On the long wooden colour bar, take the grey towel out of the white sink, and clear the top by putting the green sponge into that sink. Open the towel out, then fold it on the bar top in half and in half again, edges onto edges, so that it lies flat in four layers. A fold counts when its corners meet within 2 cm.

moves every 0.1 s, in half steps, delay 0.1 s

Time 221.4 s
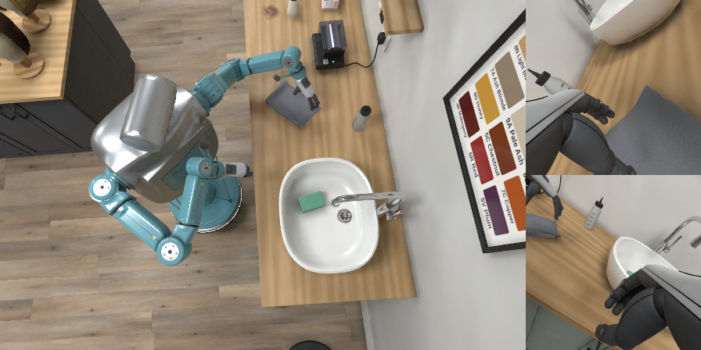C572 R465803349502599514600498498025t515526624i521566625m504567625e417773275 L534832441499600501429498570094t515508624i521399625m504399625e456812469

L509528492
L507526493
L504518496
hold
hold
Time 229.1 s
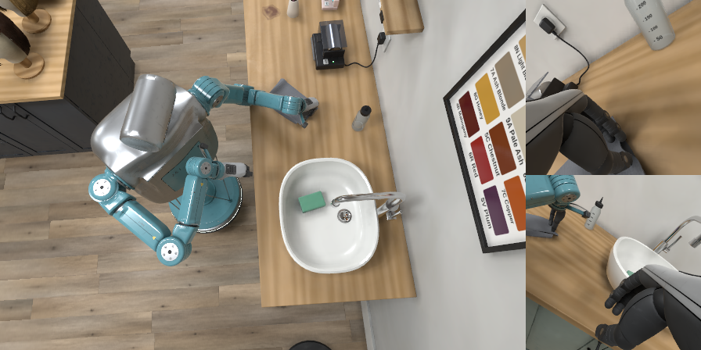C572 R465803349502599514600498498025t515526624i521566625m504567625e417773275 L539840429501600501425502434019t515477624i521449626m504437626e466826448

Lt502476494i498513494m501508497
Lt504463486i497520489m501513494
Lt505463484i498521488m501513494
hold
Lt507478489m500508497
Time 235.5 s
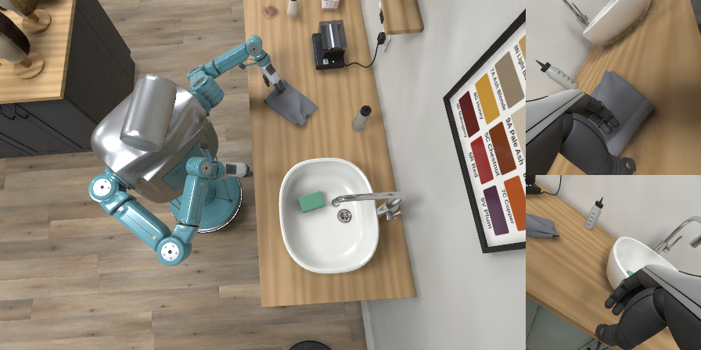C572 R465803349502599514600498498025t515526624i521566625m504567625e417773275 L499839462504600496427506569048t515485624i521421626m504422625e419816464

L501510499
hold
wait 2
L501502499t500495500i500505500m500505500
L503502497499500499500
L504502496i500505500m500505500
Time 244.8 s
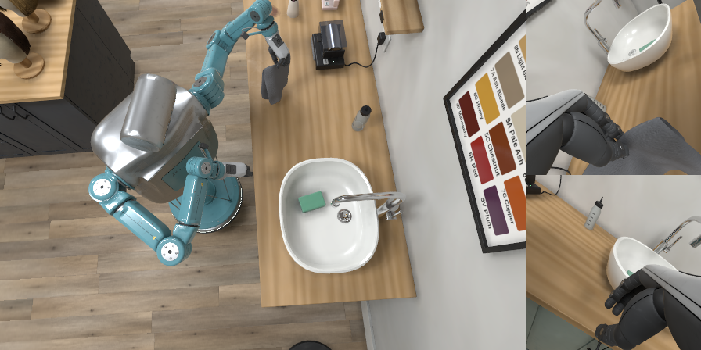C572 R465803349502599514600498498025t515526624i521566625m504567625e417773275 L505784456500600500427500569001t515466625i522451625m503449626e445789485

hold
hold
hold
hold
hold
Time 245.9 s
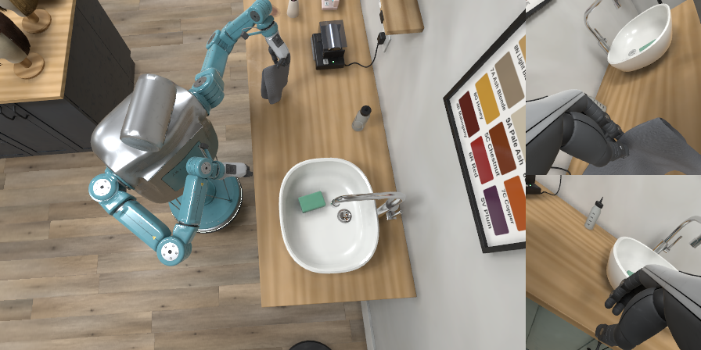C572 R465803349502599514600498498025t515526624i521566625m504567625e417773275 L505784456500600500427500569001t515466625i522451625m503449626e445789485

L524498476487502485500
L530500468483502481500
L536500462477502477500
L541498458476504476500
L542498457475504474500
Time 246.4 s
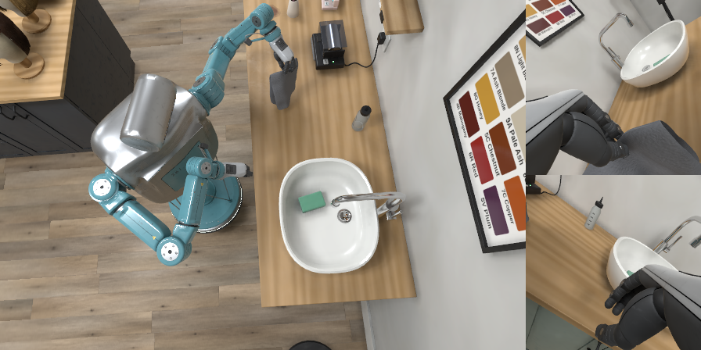C572 R465803349502599514600498498025t515526624i521566625m504567625e417773275 L514784447516597484431522568001t515466625i522451625m503449626e446795482

L541500456475504474500
L541502456473502473500
L544502456473502473500
L544504456473504476500t506458478
L542506457473504476500
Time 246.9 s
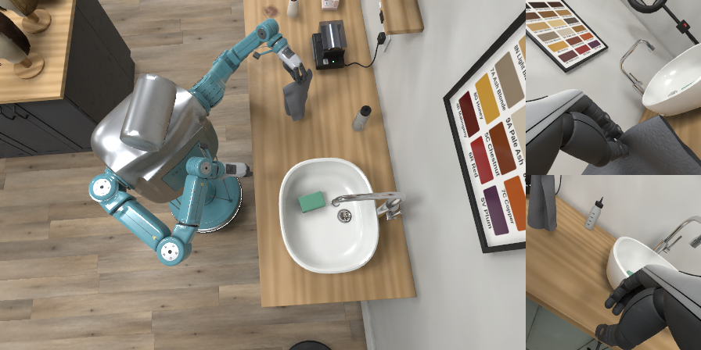C572 R465803349502599514600498498025t515526624i521566625m504567625e417773275 L526783434537585461442553561001t515466625i522451625m503449626e449807475

L542508457473502476500
L542508457473502476500
L544510456473504476500
L544510456475504474500
L541510458476502476500
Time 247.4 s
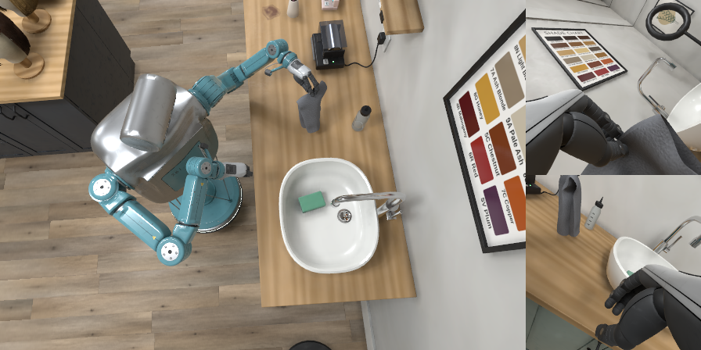C572 R465803349502599514600498498025t515526624i521566625m504567625e417773275 L537785423550565443456576548001t515466625i522451625m503449626e453820462

L535510464477502480500
L529508472481502485500
L521504479487502488500
L512502489493500493500
L503502497
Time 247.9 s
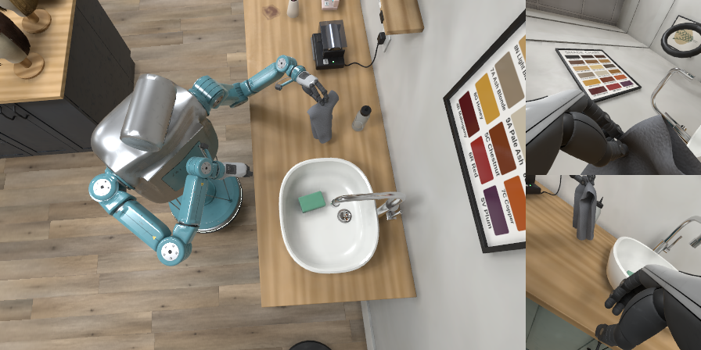C572 R465803349502599514600498498025t515526624i521566625m504567625e417773275 L546786413559543431472590533001t515465625i522451625m503449627e457828449

hold
hold
hold
hold
hold
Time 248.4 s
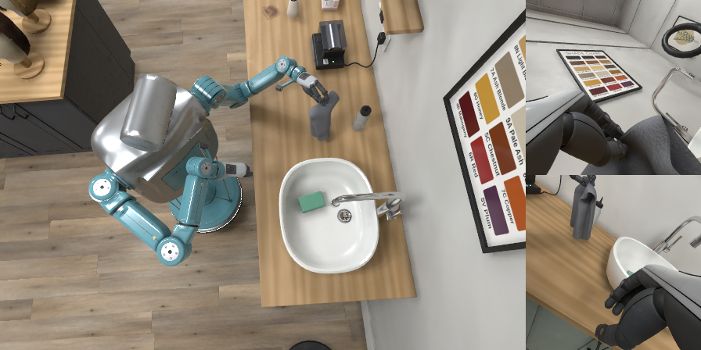C572 R465803349502599514600498498025t515526624i521566625m504567625e417773275 L547786413559543432472590533001t515465625i522451625m503449627e457829448

hold
hold
hold
hold
hold
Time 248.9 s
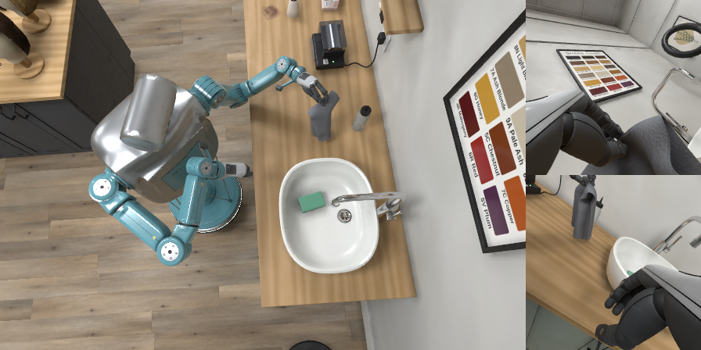C572 R465803349502599514600498498025t515526624i521566625m504567625e417773275 L547786413559543432472590533001t515465625i522451625m503449627e457829448

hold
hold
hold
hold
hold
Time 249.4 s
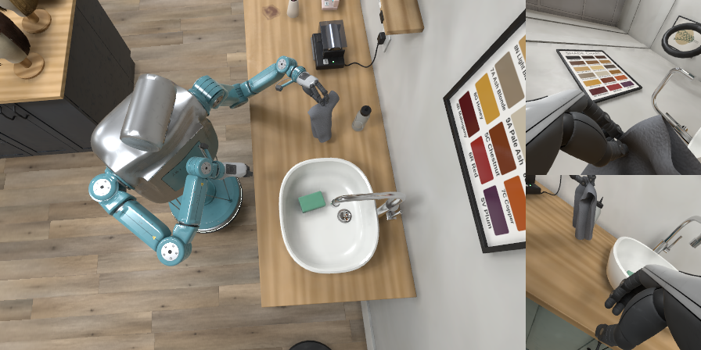C572 R465803349502599514600498498025t515526624i521566625m504567625e417773275 L547786413559543432472590533001t515465625i522451625m503449627e457829448

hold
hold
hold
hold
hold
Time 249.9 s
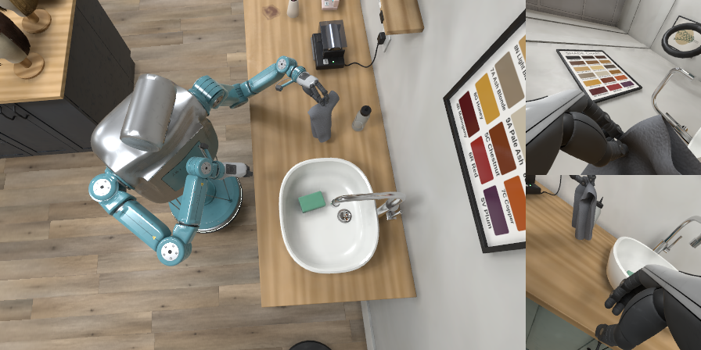C572 R465803349502599514600498498025t515526624i521566625m504567625e417773275 L547786413559543432472590533001t515465625i522450625m503449627e457829448

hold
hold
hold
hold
L501500499503500503500
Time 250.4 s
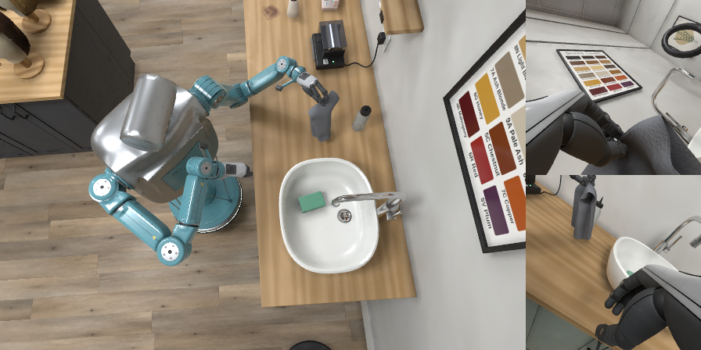C572 R465803349502599514600498498025t515526624i521566625m504567625e417773275 L547786413559543432472590533001t515465625i522450625m503449627e457829448

L501498499508500506500
L502498496513500512500
L503498495516500515500
L507496493522500518500
L507496493524500521500
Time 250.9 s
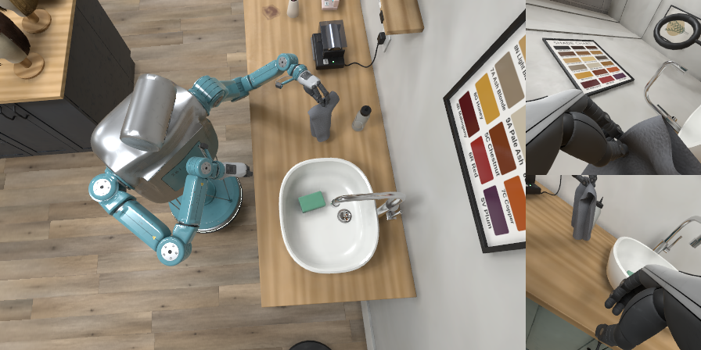C572 R465803349502599514600498498025t515526624i521566625m504567625e417773275 L547786412555553436465585540001t515465625i522451625m503449627e459825454

L506496492526500523500
L506498492526500523500
L509498492527500521500
L509498492527500521500
L508496491526500523500
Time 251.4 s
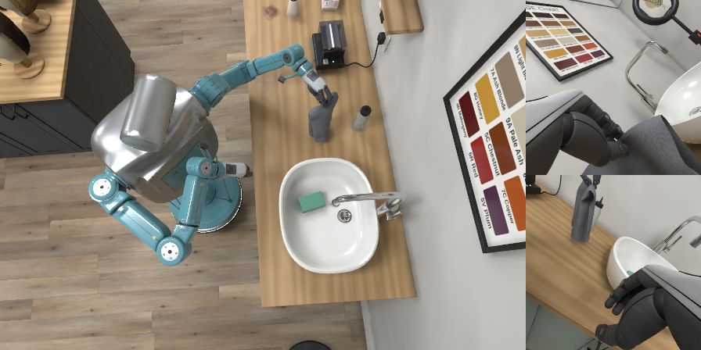C572 R465803349502599514600498498025t515526624i521566625m504567625e417773275 L549786411540579453449561560001t515466625i522451625m503449626e467811466

L508498491526500523500
L509498492527500521500
L509498492527500521500
L508498491526500523500
L508498491526500523500
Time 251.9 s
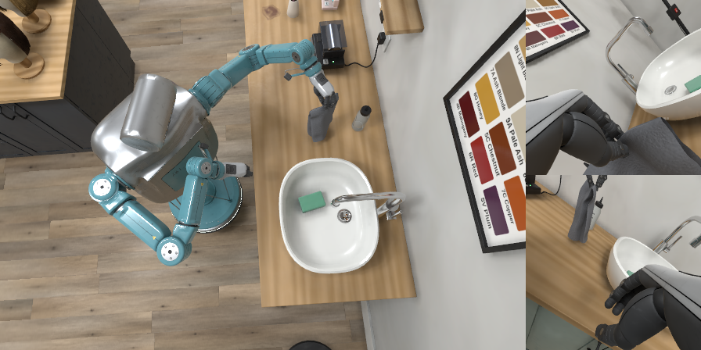C572 R465803349502599514600498498025t515526624i521566625m504567625e417773275 L550787410524593473440536571001t515466625i522451625m503449626e478794471

L508500491523500520500
L506500492520500517500
L506500495518500514500
L504500496512500511500
hold
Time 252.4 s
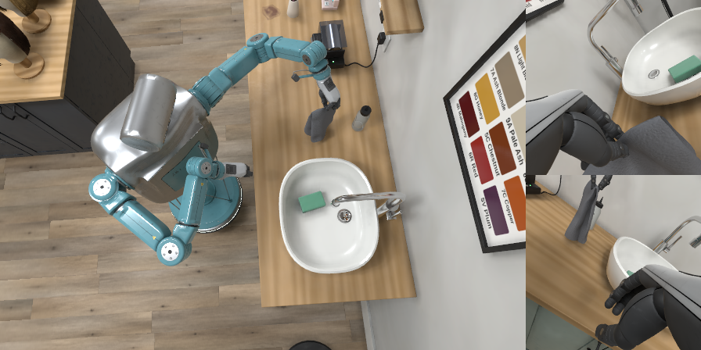C572 R465803349502599514600498498025t515526624i521566625m504567625e417773275 L551787408506600494435508576001t515466625i522451625m503449626e487778471

hold
hold
L500498500501500499500
hold
hold
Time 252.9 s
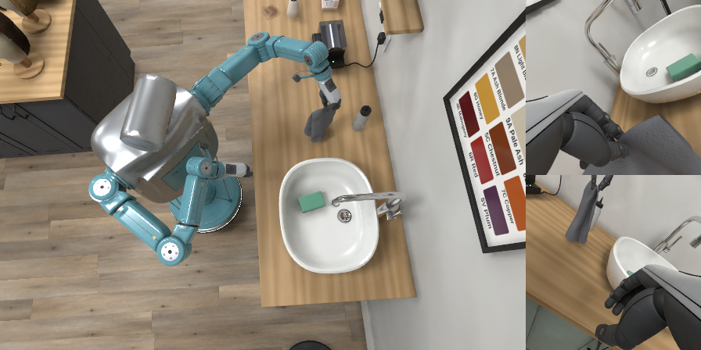C572 R465803349502599514600498498025t515526624i521566625m504567625e417773275 L551787408505600495435506576001t515466625i522451625m503450626e488776470

hold
hold
hold
hold
hold
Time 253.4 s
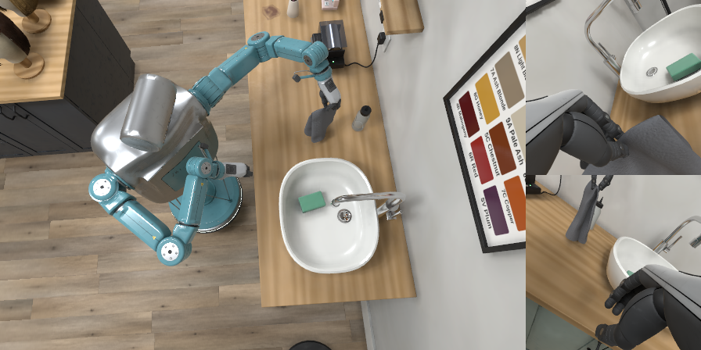C572 R465803349502599514600498498025t515526624i521566625m504567625e417773275 L551787408505600495435506576001t515466625i522451625m503450626e488775470

hold
hold
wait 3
L492514509497500500500
L483528520496500498500
L472534535493500495500e457564515
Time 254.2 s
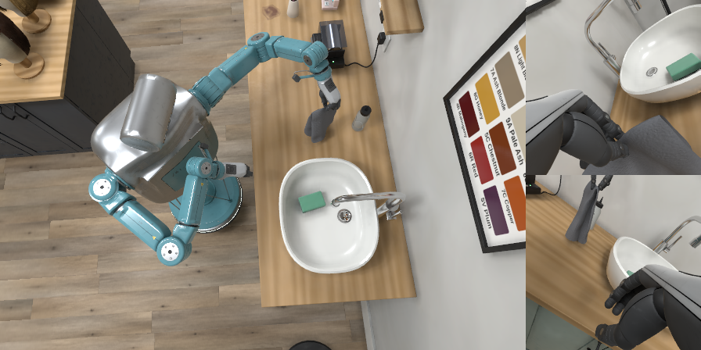C572 R465803349502599514600498498025t515526624i521566625m504567625e417773275 L551788409505600495435507576001t515466625i522451625m503450626e488777471

L463534546492500491500e441576515
L453532555488500489500e431582510
L448528559487500488500
L448528562485500486500
L447530564484500488500
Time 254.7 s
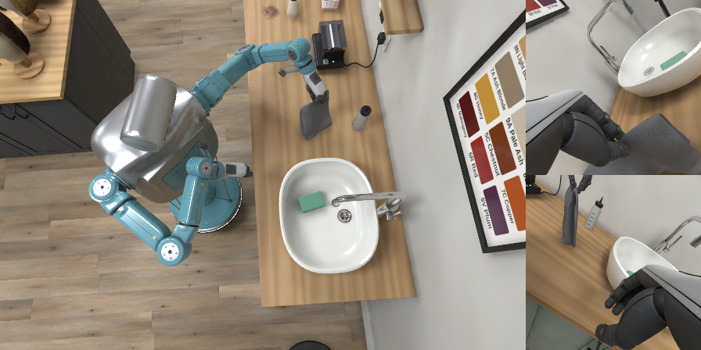C572 R465803349502599514600498498025t515526624i521566625m504567625e417773275 L541796421513598485436520574001t515466625i522451625m503449626e472798473

L444534563482500486500
L445540565481500485500
L445544565480502483500
L447546564478502482500
L448548562478500482500
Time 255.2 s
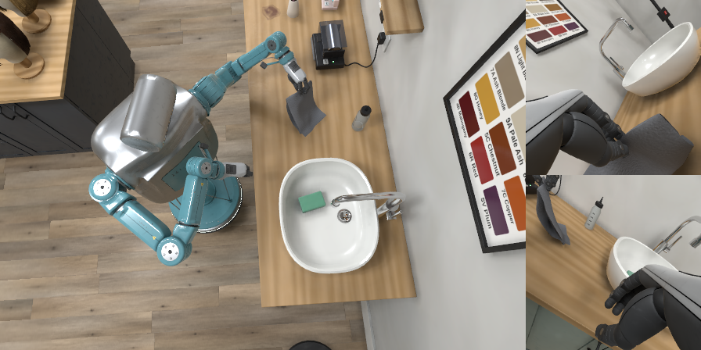C572 R465803349502599514600498498025t515526624i521566625m504567625e417773275 L527806437527591468441542569001t515466625i522451625m503449626e448817466

L448550562478500482500
L448552562478500482500
L450554561478500482500
L451554557480500483500
L456550553484500485500
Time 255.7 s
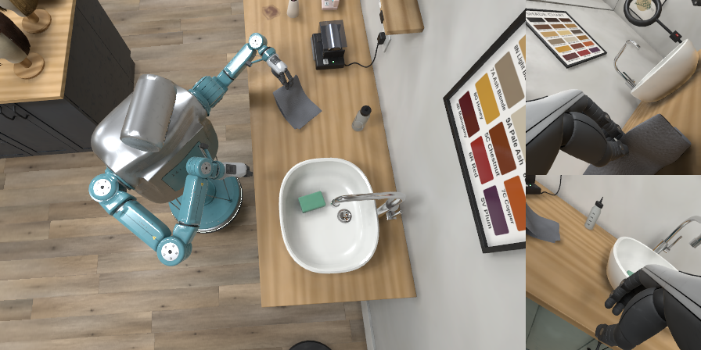C572 R465803349502599514600498498025t515526624i521566625m504567625e417773275 L513819453543576451451565557001t515466625i522451625m503449626e433827454

L459546550488500489500
L459546547492502494500
L464546543501502501500
L468542539508500506500e480480523
L474536531511500509500e473476527
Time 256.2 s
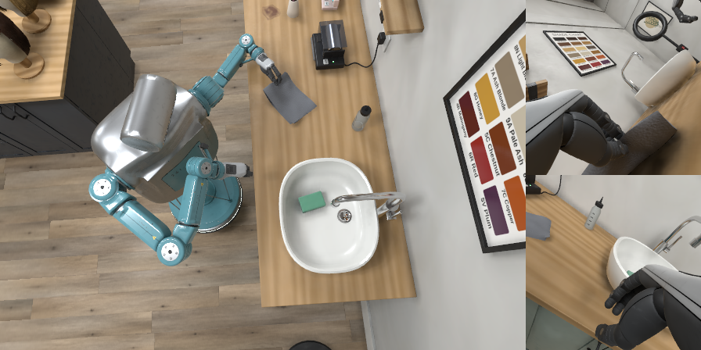C572 R465803349502599514600498498025t515526624i521566625m504567625e417773275 L503830465549566443457575550001t515465625i522451625m503449626e429827454

L479530524509500508500e479480521
L489518515505500506500
L497506505
hold
hold
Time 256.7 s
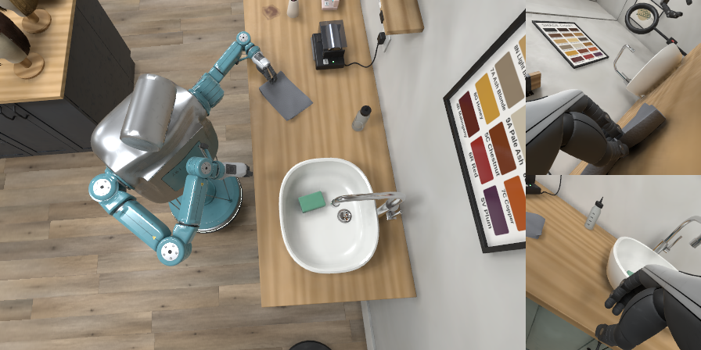C572 R465803349502599514600498498025t515526624i521566625m504567625e417773275 L498838471545572447453569555001t515466625i522451625m503449626e425823458

hold
L499500501t505462481i496524487m502512492
L497498503t502478491i499507496m501502496
L497496505t501498498i499491499m501490499
Lt500506500i499485501m501488500
L497498503t500508500i499487499m501489499
L496498504t500508501m500493500
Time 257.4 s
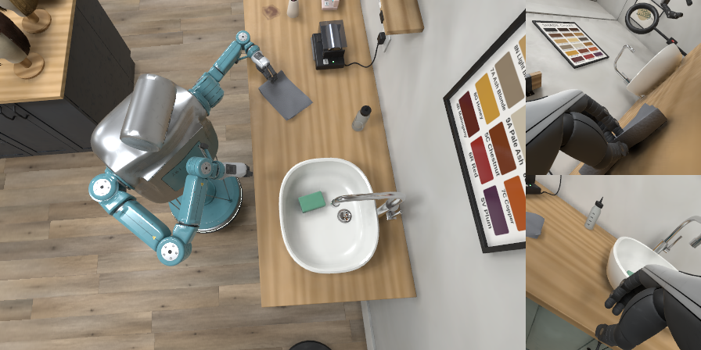C572 R465803349502599514600498498025t515526624i521566625m504567625e417773275 L497837472545572447453569555013t515467624i521439626m504438626e425823458

L489494512504500502500t500503500i500498499m500498500e485486513
L483488520508500506500i500501500e474472525
L479478524511500509500m500501500e471468528
L479470524513500512500
L486466515517500517500
